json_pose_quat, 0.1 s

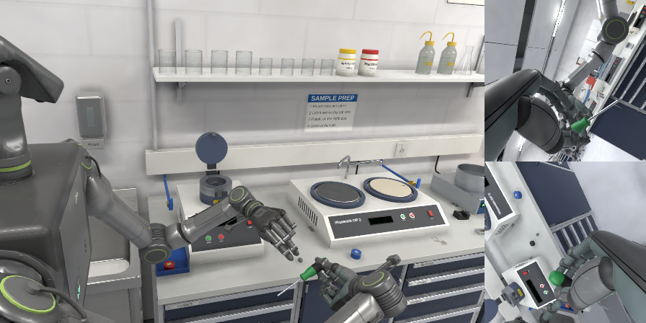R 730 66 271, -30 95 -2, 36 10 -93, 19, tips 17 36 148, 29 72 150, 8 73 149, -12 51 67, -26 50 60. L 653 115 291, 51 -66 -55, 22 72 -66, 43, tips 18 -26 148, 28 -86 149, 7 -86 149, -12 -48 79, -26 -47 71. Camera 263 -644 902, 28 88 -38, 96 -28 5
{"right": {"position": [0.730, 0.066, 0.271], "rotation": [0.701, -0.671, -0.240, -0.024], "gripper": 0.019, "thumb": [0.017, 0.036, 0.148], "index": [0.029, 0.072, 0.150], "middle": [0.008, 0.073, 0.149], "ring": [-0.012, 0.051, 0.067], "little": [-0.026, 0.050, 0.060]}, "left": {"position": [0.653, 0.115, 0.291], "rotation": [0.290, -0.001, 0.881, -0.374], "gripper": 0.043, "thumb": [0.018, -0.026, 0.148], "index": [0.028, -0.086, 0.149], "middle": [0.007, -0.086, 0.149], "ring": [-0.012, -0.048, 0.079], "little": [-0.026, -0.047, 0.071]}}

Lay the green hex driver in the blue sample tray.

{"right": {"gripper": 0.004, "thumb": [0.021, 0.056, 0.142], "index": [0.026, 0.059, 0.146], "middle": [0.007, 0.065, 0.145], "ring": [-0.012, 0.052, 0.066], "little": [-0.025, 0.049, 0.061]}, "left": {"position": [0.660, 0.102, 0.281], "middle": [0.007, -0.086, 0.148], "ring": [-0.012, -0.049, 0.079], "little": [-0.025, -0.047, 0.071]}}
